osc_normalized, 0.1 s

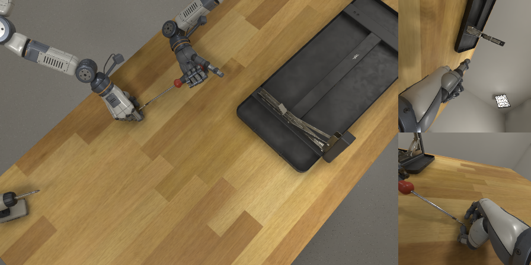R 444 100 2, -11 42 -90, 92 39 7, 9, tips 18 30 106, 18 64 108, 6 43 74, -10 40 66, -22 39 59. L 409 306 135, 83 6 55, -43 -54 72, 0, tips 66 -95 80, 22 -36 65, 5 -33 66, -12 -32 67, -28 -38 70. Camera 956 315 1205, -33 -2 -94, 4 100 -3

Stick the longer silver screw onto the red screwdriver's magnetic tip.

[0.000, 0.000, 0.000, 0.000, 0.000, 0.000, 0.80, 0.000, 0.000, 0.000, 0.000, 0.000, 0.000, 0.000, 0.000, 0.000, 0.000, 0.000, 0.000, 0.000, 0.000, 0.000, 0.000, 0.000, 0.000, 0.000, 0.000, 0.000, 1.00, 0.000, 0.000, 0.000, 0.000, 0.000, 0.000, 0.000, 0.000, 0.000, 0.000, 0.000, 0.000, 0.000, 0.000, 0.000]
